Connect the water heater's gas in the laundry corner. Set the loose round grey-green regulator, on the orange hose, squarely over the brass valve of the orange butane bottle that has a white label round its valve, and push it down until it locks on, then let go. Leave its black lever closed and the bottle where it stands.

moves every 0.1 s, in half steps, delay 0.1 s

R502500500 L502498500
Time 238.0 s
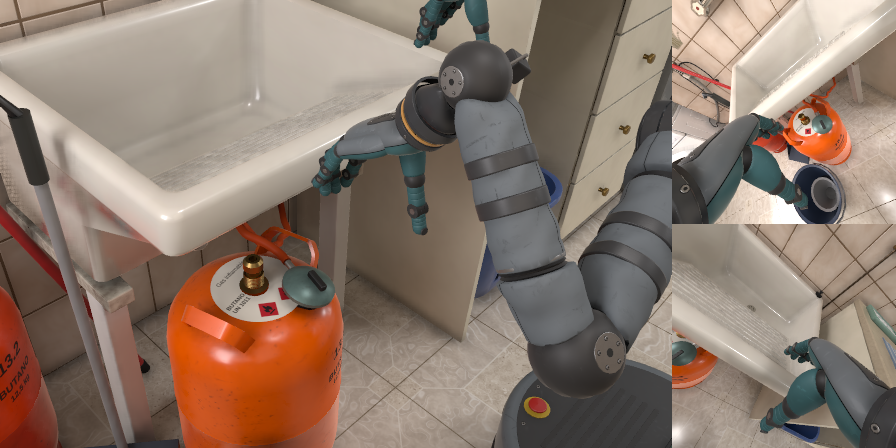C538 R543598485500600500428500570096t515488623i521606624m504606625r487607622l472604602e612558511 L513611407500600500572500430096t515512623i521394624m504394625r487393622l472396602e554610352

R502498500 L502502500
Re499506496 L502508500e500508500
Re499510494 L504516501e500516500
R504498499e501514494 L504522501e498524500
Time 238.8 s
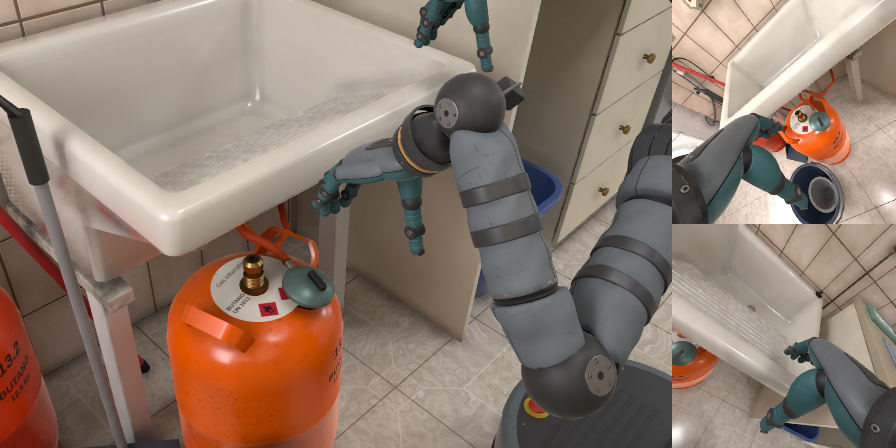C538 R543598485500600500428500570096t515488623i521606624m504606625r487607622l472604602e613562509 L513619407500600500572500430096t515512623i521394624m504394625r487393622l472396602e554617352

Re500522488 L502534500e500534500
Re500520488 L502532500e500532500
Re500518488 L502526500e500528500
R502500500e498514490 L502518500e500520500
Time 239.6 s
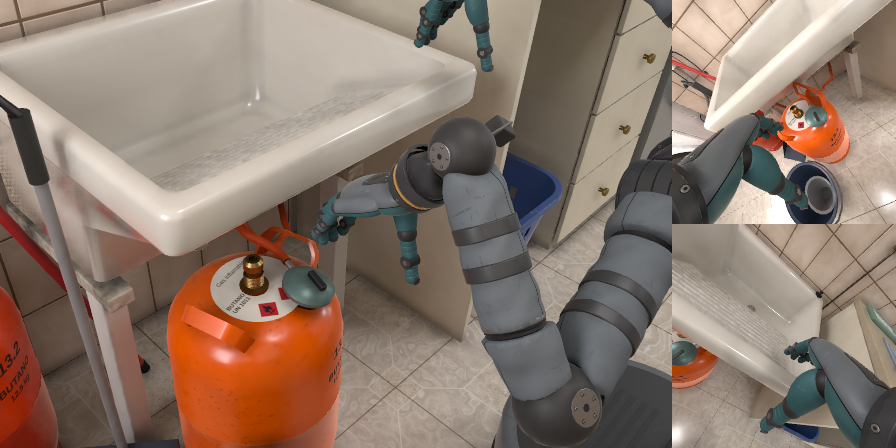C538 R543598485501600500428500570096t515488623i521606624m504606625r487607622l472604602e613569506 L513629407500600500572500430096t515512623i521394624m504394625r487393622l472396602e554628352

L489526506500502510500
L474556512500502522500
L462582516499504533500
L456596517496506541500
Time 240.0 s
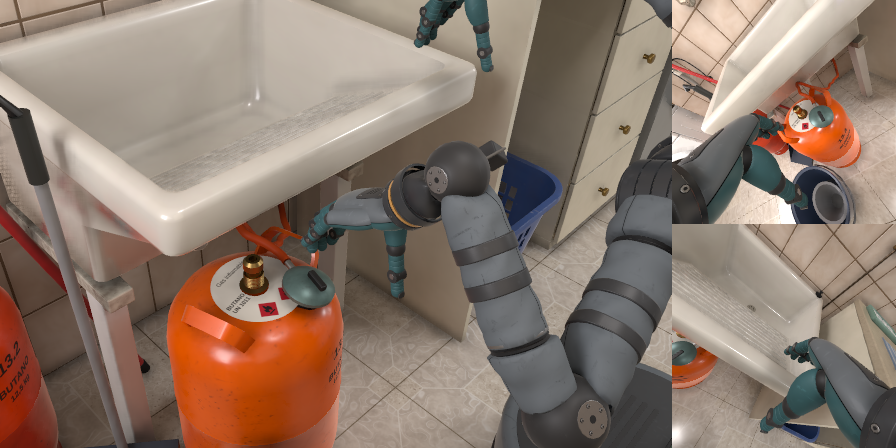C538 R543598485500600500428500570096t515488623i521606624m504606625r487607622l472604602e613569506 L509635409493600500571505430096t515512623i521394624m504394625r487393622l472396602e557633352

L458600513495508547500
L465596510494510550500
L475588506491512548500
L484580503489514546500
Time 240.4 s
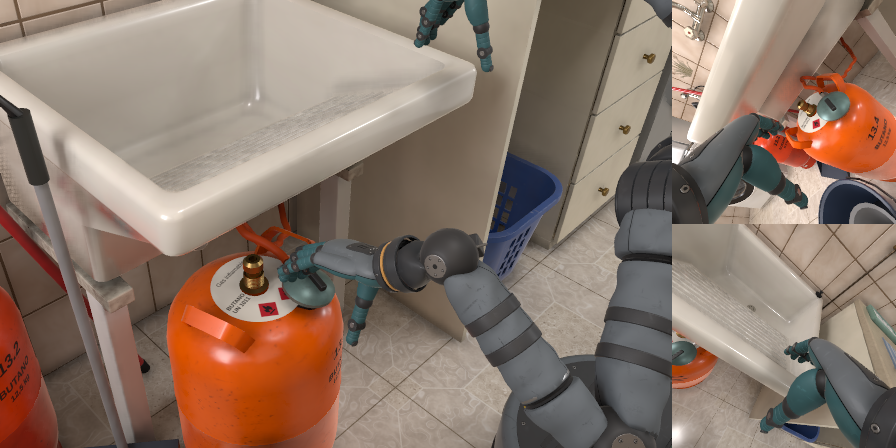C538 R543598485500600500428500570096t515488623i521606624m504606625r487607622l472604602e613569506 L498659412457590498559527424096t515512623i521394624m504394625r487393622l472396602e574648354

L494572499489516546500
L499564496487518545500
L507554495485520543500
L514548496484520541500
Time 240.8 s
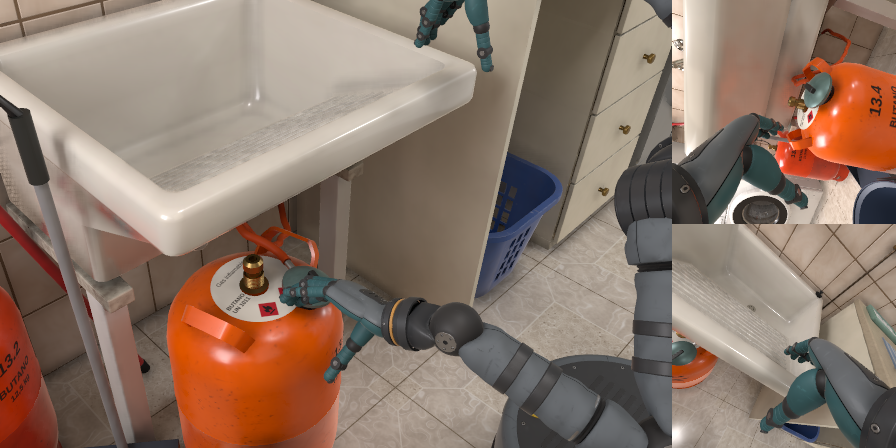C538 R543598485500600500428500570096t515488623i521606624m504606625r487607622l472604602e613569506 L495673411429570497538535415096t515512623i521394624m504394625r487393622l472396602e591653355

L518542497482522539500
L520536499480526538500
L523530502479528536500
L525526506481530533500
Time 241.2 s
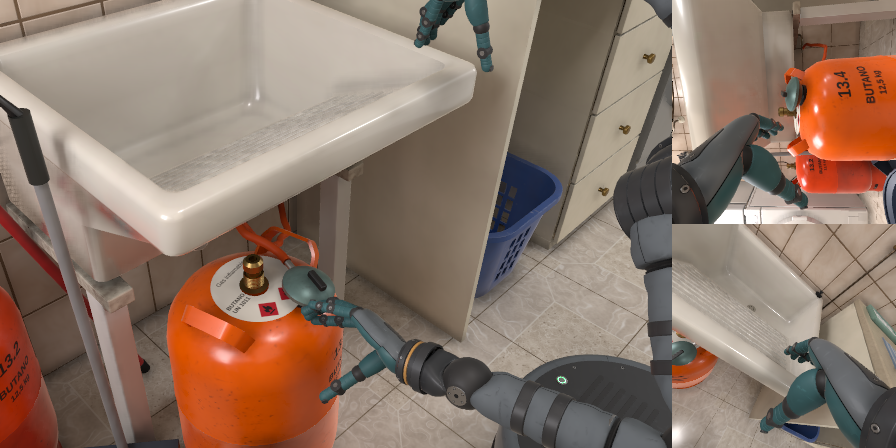C538 R543598485500600500428500570096t515488623i521606624m504606625r487607622l472604602e613569506 L499682411412547503512530405096t515512623i521394624m504394625r487393622l472396602e595647350

L526522508480532529500
L524520512480534527500
L521516517480536526500
L517512520479538524500
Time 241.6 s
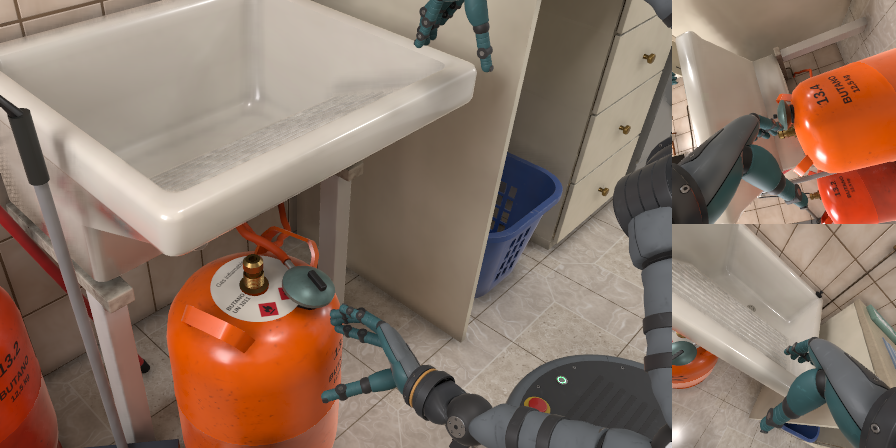C538 R543598485500600500428500570096t515488623i521606624m504606625r487607622l472604602e613569506 L504686414406528521483514403096t515512623i521394624m504394625r487393622l472396602e589640345

L516510524481540521500
L512508526483540519500
L509502529484542517500
L505498532488544516500
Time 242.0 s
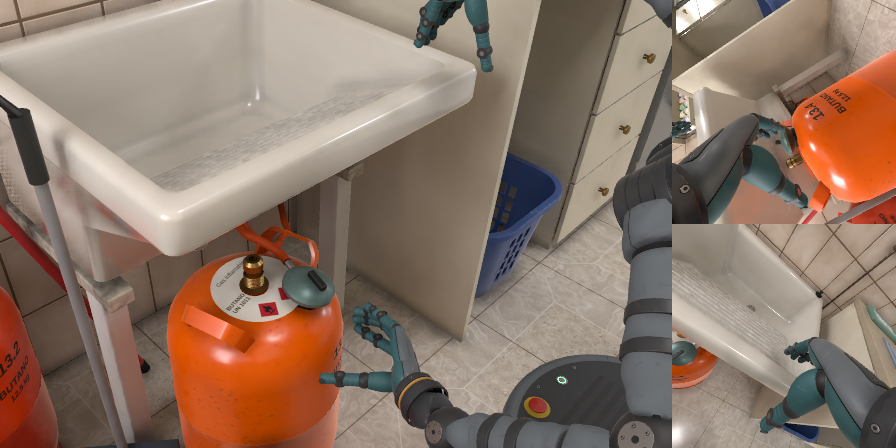C538 R543598485500600500428500570096t515488623i521606624m504606625r487607622l472604602e613569506 L507688419411519542457498410096t515512623i521394624m504394625r487393622l472396602e577634344

L499494535490544514500
L495490533492544511500
L493488530493538509500
L493488521497530507500
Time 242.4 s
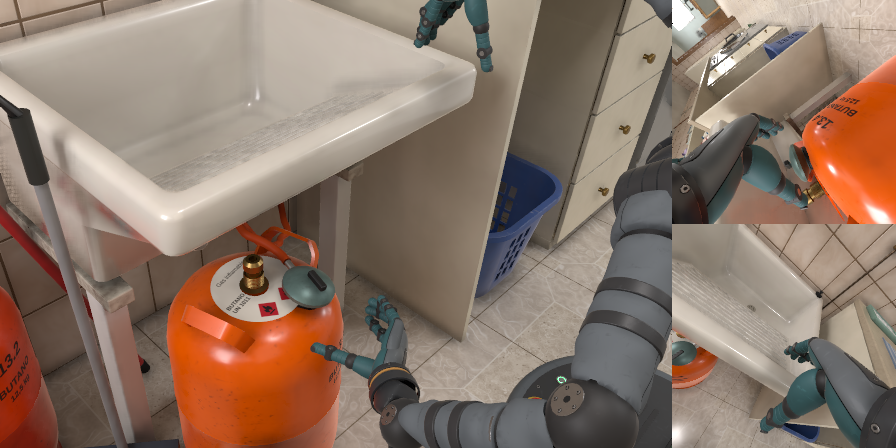C538 R543598485500600500428500570096t515488623i521606624m504606625r487607622l472604602e613569506 L507687428431514571428484433096t515512623i521394624m504394625r487393622l472396602e561629347

L496492511499516504500
hold
hold
hold
hold
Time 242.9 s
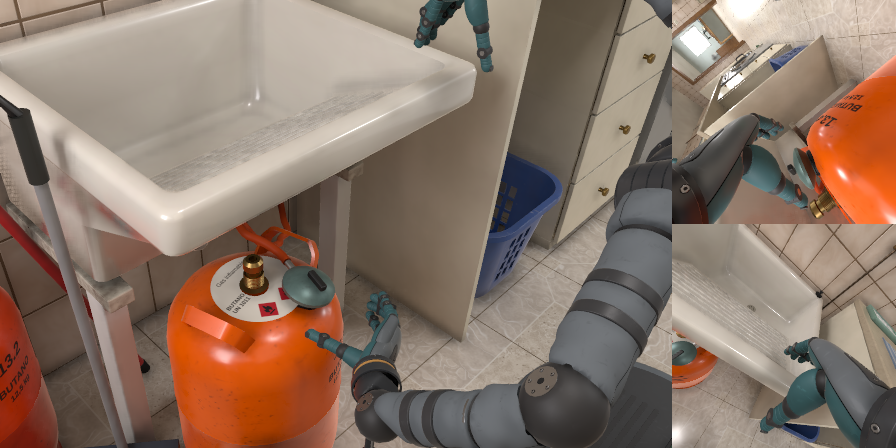C538 R543598485500600500428500570096t515488623i521606624m504606625r487607622l472604602e613569506 L507686431438513578421482441096t515512623i521394624m504394625r487393622l472396602e555627351

L504498501
L504496501
hold
hold
hold
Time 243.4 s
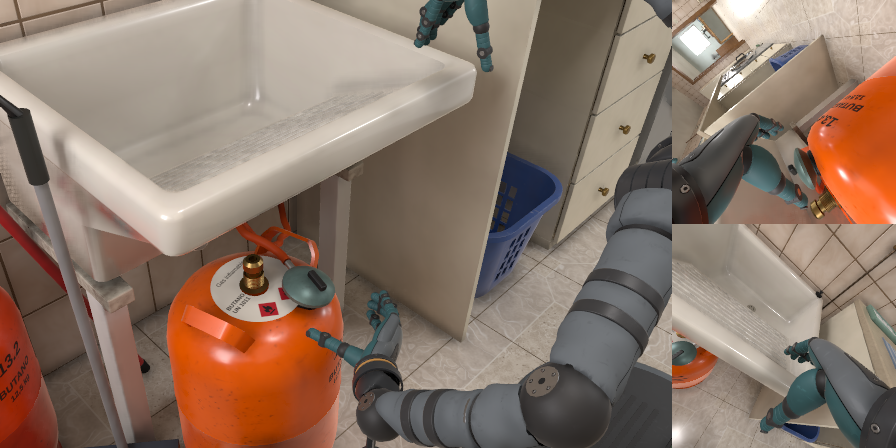C538 R543598485500600500428500570096t515488623i521606624m504606625r487607622l472604602e613569506 L507685431438513577422482441096t515512623i521394624m504394625r487393622l472396602e555627350

L488500514505502505500
L475502532512504510500
L463502548518504513500
L457502558521504515500
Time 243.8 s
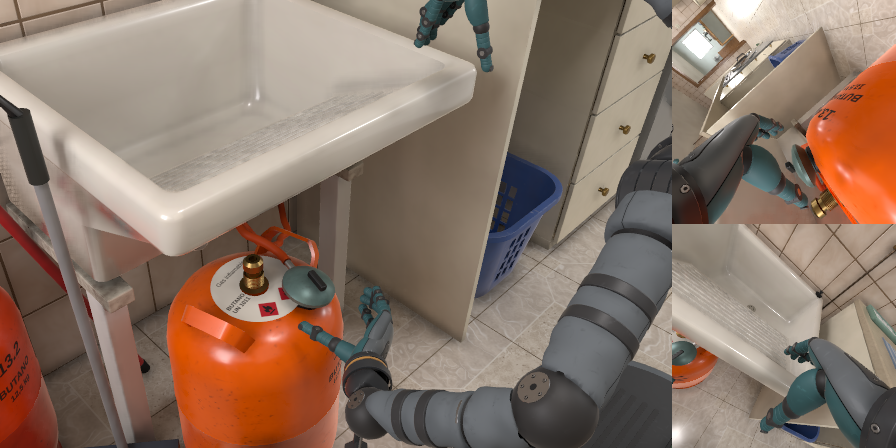C538 R543598485500600500428500570096t515488623i521606624m504606625r487607622l472604602e613569506 L503686436439505579421482441096t515512623i521394624m504394625r487393622l472396602e555632353

L459500559519504515500
L462498555514504512500
L465494548507502507500
L470494541505500503500
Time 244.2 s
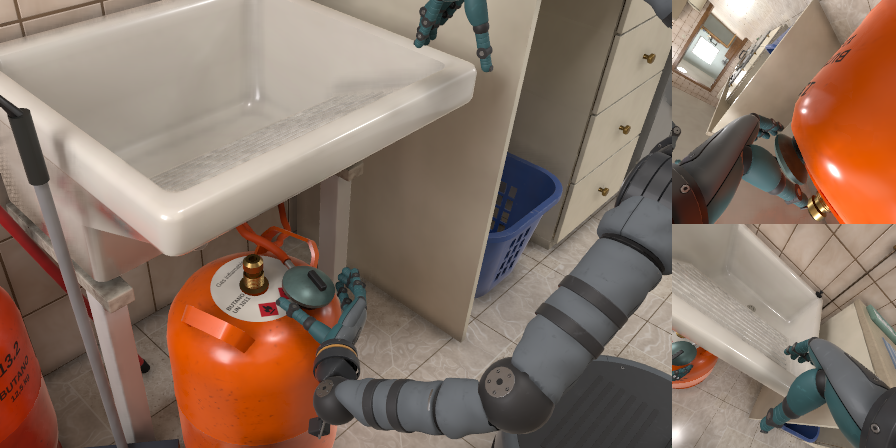C538 R543598485500600500429500570096t515488623i521606624m504606625r487607622l472604602e613569506 L494685448442490581421482441096t515512623i521394624m504394625r487393622l472396602e551646368

L476494530503500504500
L481494523
L490494514
L499496504502500500500
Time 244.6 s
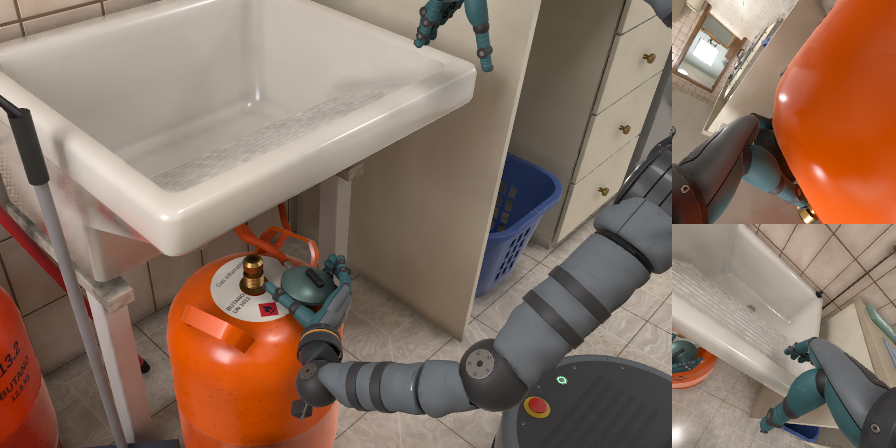C538 R543598485500600500429500570096t515488623i521606624m504606625r487607622l472604602e613569506 L489685454442487581422481441096t515512623i521394624m504394625r487393622l472396602e548648377

hold
hold
hold
hold
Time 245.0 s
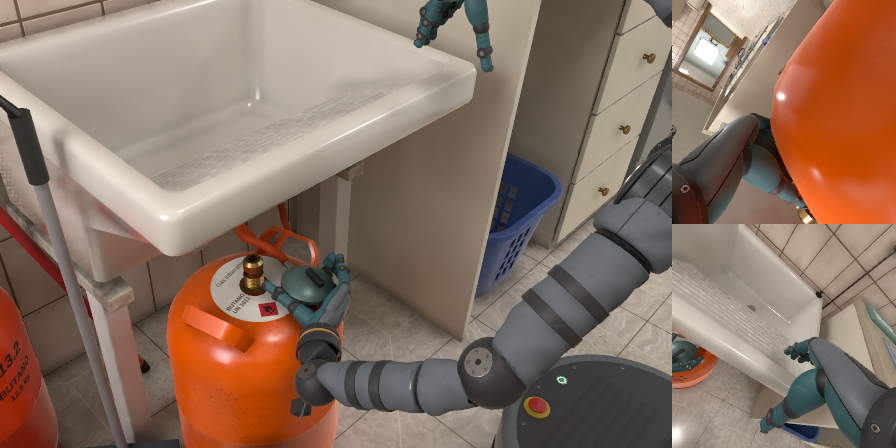C538 R543598485500600500428500570096t515488623i521606624m504606625r487607622l472604602e613569506 L489684455442487581421482441096t515512623i521394624m504394625r487393622l472396602e547649378

Lt500495501i500506501m500506500r500506500l500504502
Lt500489501i500511501m500511500r500511500l500508504
Lt500489501i500512501m500512500r500512500l500508504
Lt500488500i499513500m500512500r500512500
Lt500488500i499513500m500512500r500512500l501506503
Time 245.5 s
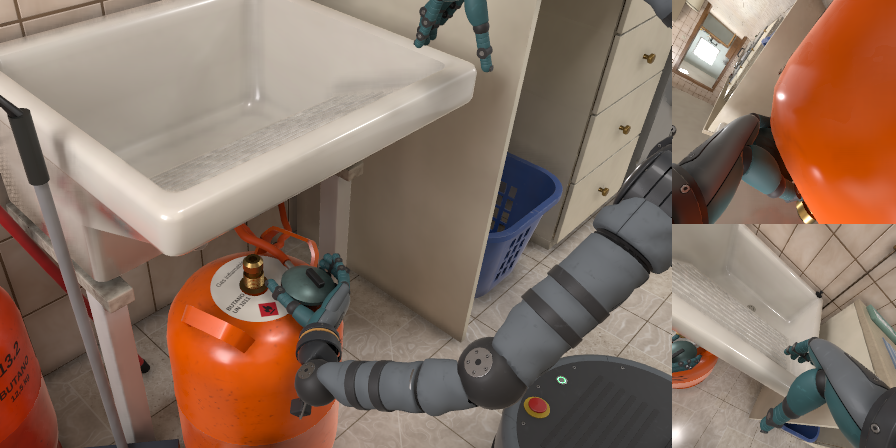C538 R543598485500600500428500570096t515488623i521606624m504606625r487607622l472604602e613569506 L489684455442487581421482441083t515502624i522404625m504404625r488403622l472403606e547649378

Lt500499500i500513500m500512500r500512500l501510503
Lt500493501i500504501m500501500r500504500l500508502
Lt500476499i499507500m500503499l500504501
Lt501459495i499512500m500507499
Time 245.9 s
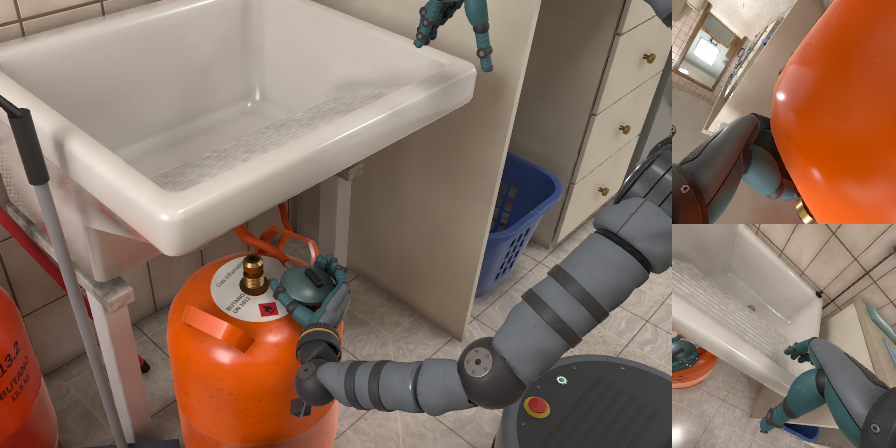C538 R543598485501600500428500570096t515488623i521606624m504606625r487607622l472604602e613569506 L489684455442487581421482441070t516499624i522415625m504412626r488417622l473413609e547649378

Lt502460492i499518498m501514498
L502488502500498500500t501467492i499521497m501526497r500501500l500501500
L502474502500494498500t501468491m501528496r500506500l500506500
L502458500501490496500i498517498m501528496
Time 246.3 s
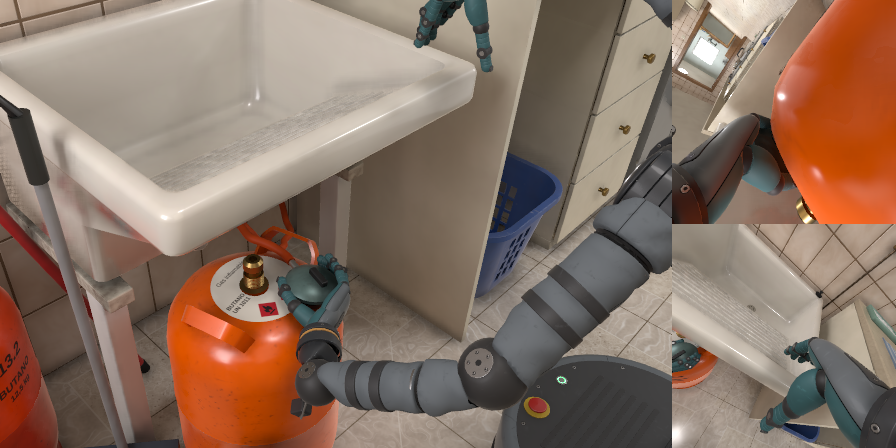C538 R543598485501600500428500570096t515488623i521606624m504606625r487607622l472604602e613569506 L489684455442487580422481440055t517483624i522420625m503406625r487415622l472413609e548648377

L502444500501486494500
L500438502501482492500
L494436503501480492500
L482438503503480491500
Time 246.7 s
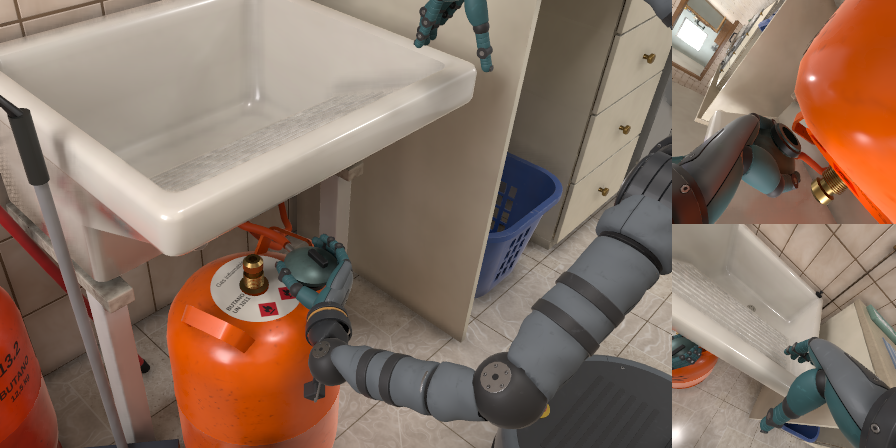C538 R543598485501600500428500570096t515488623i521606624m504606625r487607622l472604602e613569506 L488674455433490574428485432054t516485624i521423625m503408625r488421622l472419609e550644367

L470442503503478491500
L458456501501482494500
L447474500501486496500t500467492i499513498m502525496
L441490499502490498500
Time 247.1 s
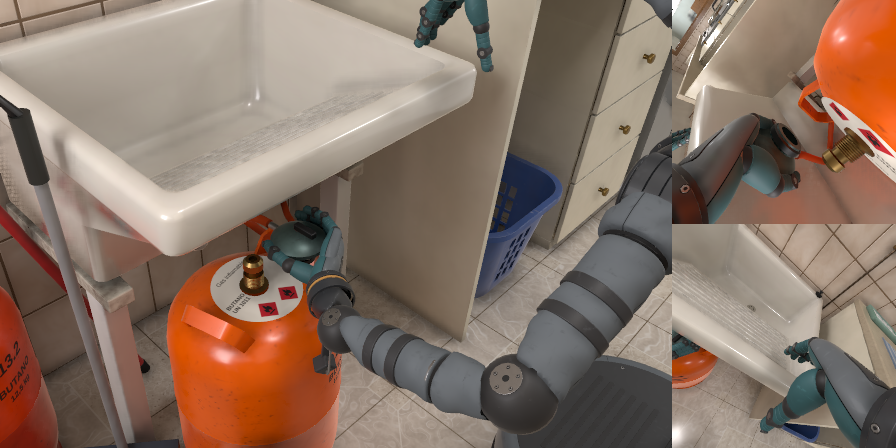C538 R543598485500600500429500570096t515488623i521606624m504606625r487607622l472604602e613569506 L481663455422494563438490422054t516485624i521423625m503408625r488421622l472419609e549639363

L439498502502492498500
L444498503502492498500
L456498505500494498500
L472498504500496500500
